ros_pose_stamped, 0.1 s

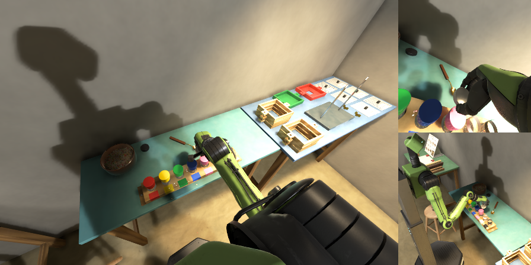R 466 -247 122, 16 -3 -99, 94 -29 16, 38, tips 15 18 124, 25 71 125, 6 72 125, -10 42 56. Base. Head -30 49. Camera 117 -39 701, 57 -33 -75, -50 -87 0
pose: {position: {x: 0.4663, y: -0.2469, z: 0.1224}, orientation: {x: 0.800, y: 0.595, z: 0.055, w: 0.062}}
gripper: {position: 0.0379}
thumb: {thumb_x: 0.0151, thumb_y: 0.0183, thumb_z: 0.1242}
index: {index_x: 0.0246, index_y: 0.0708, index_z: 0.1253}
middle: {middle_x: 0.0065, middle_y: 0.0715, middle_z: 0.1253}
ring: {ring_x: -0.0099, ring_y: 0.0422, ring_z: 0.0563}
base: {forward: 0.0000, left: 0.0000, turn_left: 0.000}
head: {pan: -0.525, tilt: 0.855}

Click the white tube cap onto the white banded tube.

pose: {position: {x: 0.4375, y: -0.2930, z: 0.1216}, orientation: {x: 0.825, y: 0.555, z: 0.060, w: 0.084}}
gripper: {position: 0.0234}
thumb: {thumb_x: 0.0171, thumb_y: 0.0409, thumb_z: 0.1192}
index: {index_x: 0.0228, index_y: 0.0587, index_z: 0.1223}
middle: {middle_x: 0.0062, middle_y: 0.0602, middle_z: 0.1220}
ring: {ring_x: -0.0098, ring_y: 0.0414, ring_z: 0.0567}
base: {forward: -0.0001, left: 0.0000, turn_left: 0.000}
head: {pan: -0.523, tilt: 0.855}
